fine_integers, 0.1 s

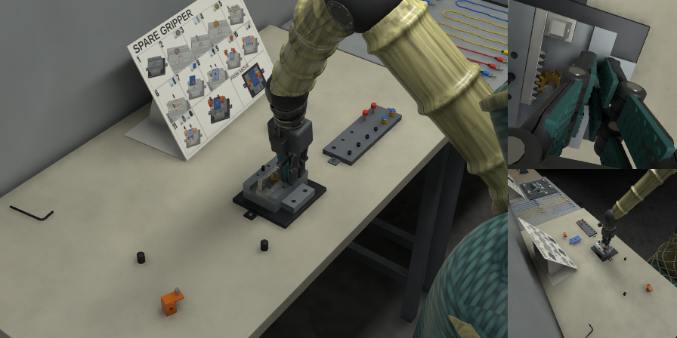R 703 -323 74, 0 -13 -99, -100 -6 1, 6. Base. Camera -110 747 1164, 51 -59 -63, -75 -66 0
70345,-32274,7428,22146,-20830,1407,640,0,0,0

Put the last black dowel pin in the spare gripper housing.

70351,-32281,7408,22143,-20828,1417,1758,0,1,0
